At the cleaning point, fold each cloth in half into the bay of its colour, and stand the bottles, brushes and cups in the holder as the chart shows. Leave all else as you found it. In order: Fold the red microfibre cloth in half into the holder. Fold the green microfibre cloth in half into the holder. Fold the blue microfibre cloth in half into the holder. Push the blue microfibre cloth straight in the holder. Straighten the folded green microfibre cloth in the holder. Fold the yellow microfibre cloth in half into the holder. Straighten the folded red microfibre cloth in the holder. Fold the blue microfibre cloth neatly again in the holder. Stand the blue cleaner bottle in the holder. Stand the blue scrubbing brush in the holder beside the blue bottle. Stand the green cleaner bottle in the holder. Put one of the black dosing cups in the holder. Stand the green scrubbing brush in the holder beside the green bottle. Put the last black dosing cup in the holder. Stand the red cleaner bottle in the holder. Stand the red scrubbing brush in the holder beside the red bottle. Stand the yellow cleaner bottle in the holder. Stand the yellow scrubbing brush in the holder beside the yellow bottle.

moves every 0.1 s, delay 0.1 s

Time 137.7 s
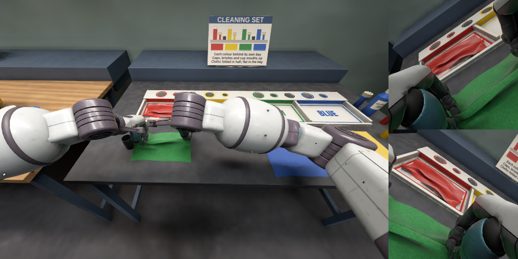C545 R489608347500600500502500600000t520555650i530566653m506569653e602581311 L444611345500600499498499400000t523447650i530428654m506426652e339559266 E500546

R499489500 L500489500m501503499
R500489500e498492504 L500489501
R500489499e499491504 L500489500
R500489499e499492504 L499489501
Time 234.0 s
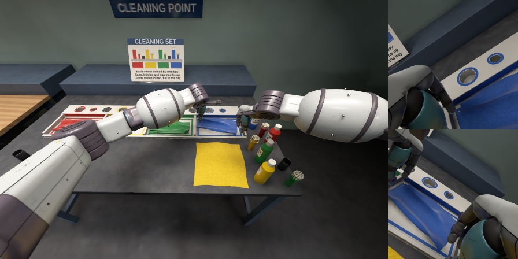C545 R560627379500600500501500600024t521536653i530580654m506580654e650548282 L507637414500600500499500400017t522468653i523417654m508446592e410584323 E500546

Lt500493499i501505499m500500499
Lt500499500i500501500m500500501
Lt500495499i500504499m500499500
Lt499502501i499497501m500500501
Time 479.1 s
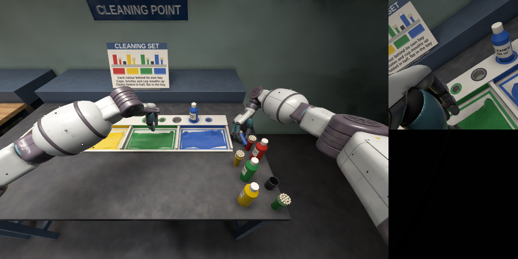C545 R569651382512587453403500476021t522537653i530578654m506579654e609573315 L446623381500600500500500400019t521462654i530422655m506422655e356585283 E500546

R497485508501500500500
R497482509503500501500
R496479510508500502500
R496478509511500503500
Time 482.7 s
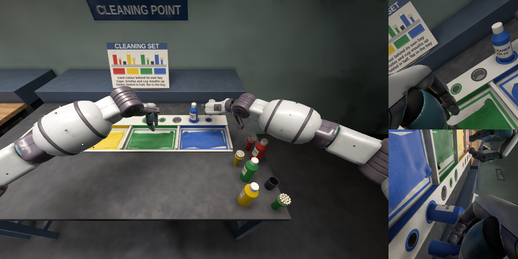C545 R523625415500557582400500500021t522537653i530578654m506579654e631578295 L446623381500600500500500400019t521462654i530422655m506422655e356585283 E500546

hold
hold
hold
Re502492503
Re504479507
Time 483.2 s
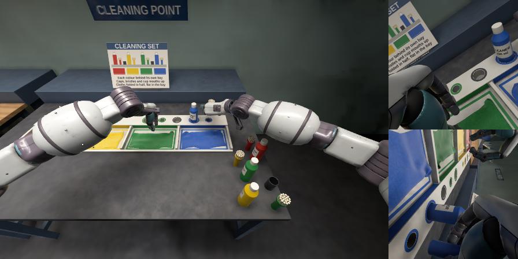C545 R523625416500556583400500501021t522537653i530578654m506579654e631580295 L446623381500600500500500400019t521462654i530422655m506422655e356585283 E500546

R500499500e504469510
Re503466511
R499500500e501467511
R499501500500500500500e500469511
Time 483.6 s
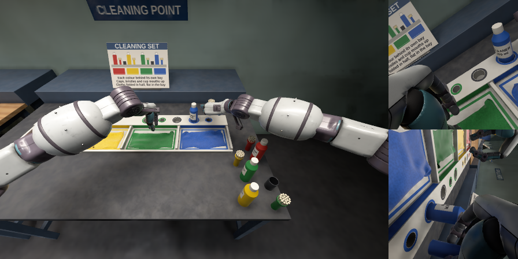C545 R523625416501556583400500501021t522537653i530578654m506579654e632570298 L446623381500600500500500400019t521462654i530422655m506422655e356585283 E500546

Re499470510
Re498473509
Re498474508
R500499500e497476508
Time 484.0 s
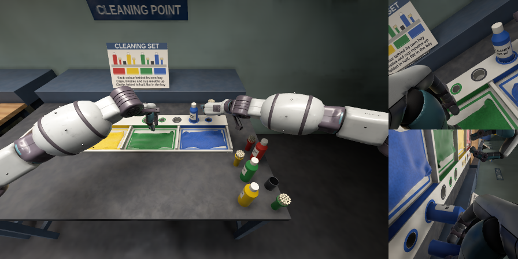C545 R523625416500556583400500501021t522537653i530578654m506579654e632559302 L446623381500600500500500400019t521462654i530422655m506422655e356585283 E500546

Re496478508
Re496478507
R500500500e495480507
Re496481506
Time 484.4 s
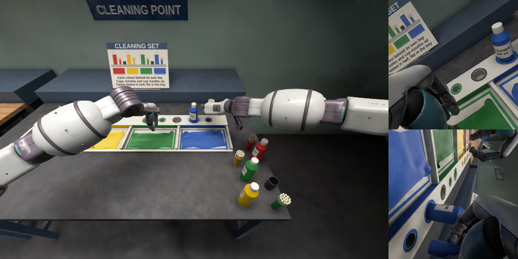C545 R523625416500556583400500500021t522537653i530578654m506579654e631550305 L446623381500600500500500400019t521462654i530422655m506422655e356585283 E500546

R499500500e495482506
Re494483506
Re496487504
hold
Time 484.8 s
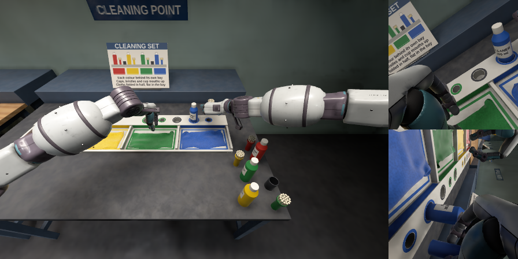C545 R523625416500556583400500500021t522537653i530578654m506579654e629544307 L446623381500600500500500400019t521462654i530422655m506422655e356585283 E500546

hold
hold
hold
hold
R500502500
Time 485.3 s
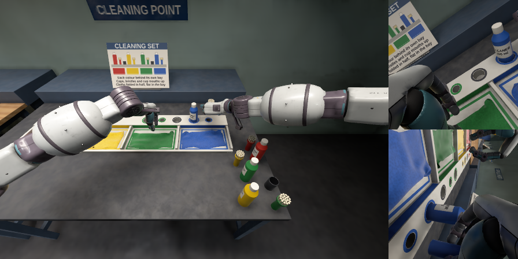C545 R523625416501556583400500500021t522537653i530578654m506579654e628542307 L446623381500600500500500400019t521462654i530422655m506422655e356585283 E500546

R499505500
R499509499
R499512499
R499514499501500501500t500513497i499492498m501494498
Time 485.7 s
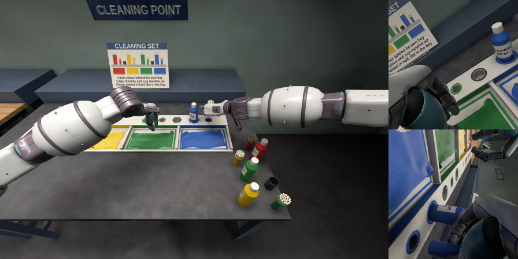C545 R523628415501556583400500500021t522537653i530578654m506579654e628544308 L446623381500600500500500400019t521462654i530422655m506422655e356585283 E500546

R499514499
R499510499
R499506500
R499504499
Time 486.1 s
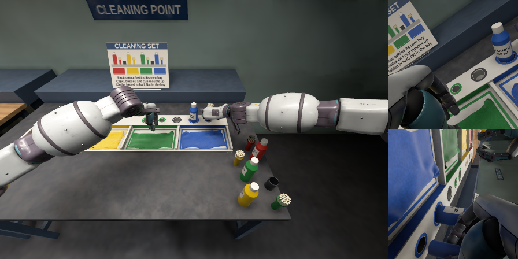C545 R522632415500556583400499500021t522536653i530577654m507579654e628550307 L446623381500600500500500400019t521462654i530422655m506422655e356585283 E500546

hold
hold
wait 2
R500502501
R500505501
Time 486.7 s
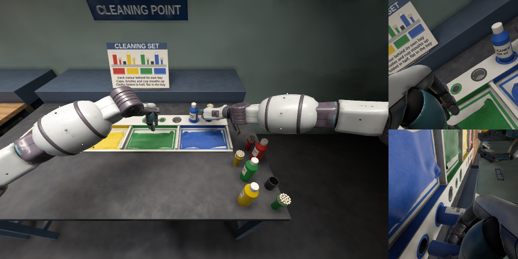C545 R522633415500555583400499500021t522536653i530577654m507579654e628552307 L446623381500600500500500400019t521462654i530422655m506422655e356585283 E500546

R500507501
R501507500
R500506500
R500505500
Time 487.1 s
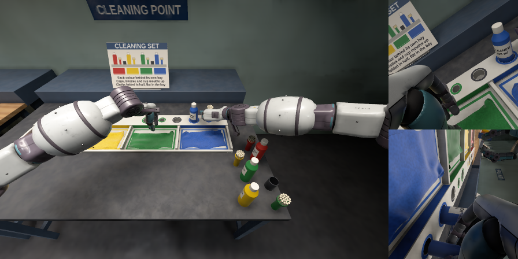C545 R522636415500556583400499500021t522536653i530577654m507579654e628554307 L446623381500600500500500400019t521462654i530422655m506422655e356585283 E500546

R500505500
R500506500
R500507500
R500507500
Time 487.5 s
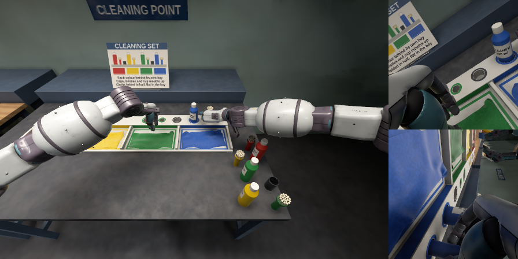C545 R522638415500556583400499500021t522536653i530577654m507579654e628556306 L446623381500600500500500400019t521462654i530422655m506422655e356585283 E500546

R500506500
R500505500
R500506500
R500507500
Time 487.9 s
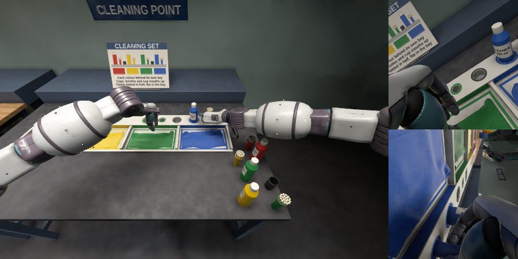C545 R522640415500556583400499500021t522536653i530577654m507579654e627558306 L446623381500600500500500400019t521462654i530422655m506422655e356585283 E500546

R500507500
R500505500
hold
hold
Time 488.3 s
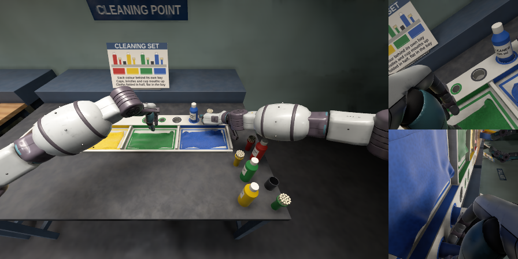C545 R522643415500556583400499500021t522536653i530577654m507579654e627561306 L446623381500600500500500400019t521462654i530422655m506422655e356585283 E500546

hold
Rt500507498i500496499m500497499
Rt500501500i500499500m500499500
Rt500499500i500501500m500501500
hold
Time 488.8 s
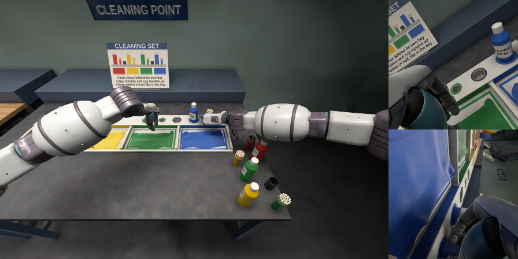C545 R522643415500556583400499500023t522535653i530578654m507579655e627561306 L446623381500600500500500400019t521462654i530422655m506422655e356585283 E500546

Rt500499500i500501500m500501500
Ri500502500m500501500
Rt500495500i500506500m500506500
Rt500492500i500509500m500509500
